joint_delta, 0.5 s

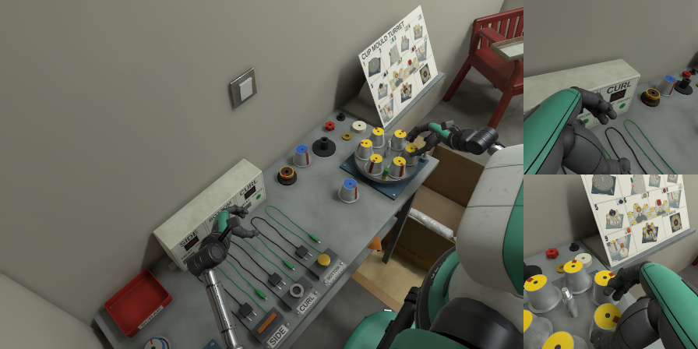R joints -47 28 48 131 43 -47 60, 332 -486 110, 53 30 -80, 54 -84 4, 48, tips 17 14 125, 25 77 126, 7 78 126, -10 42 57, -22 41 52. L joints 49 38 -42 86 88 -57 17, 555 71 163, -25 -66 -71, -94 35 0, 54, tips 15 -12 125, 24 -81 126, 7 -81 125, -10 -40 66, -22 -39 59. Torso joints 323. Base. Camera 145 384 1000, 45 -43 -78, -77 -63 -10

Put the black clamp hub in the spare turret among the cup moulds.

R528538485502475470546516t498493500i499509500m500509500r500499507l500498506 L499501500501500500500500t500501500i500500500r500500500l500500499 B500500500
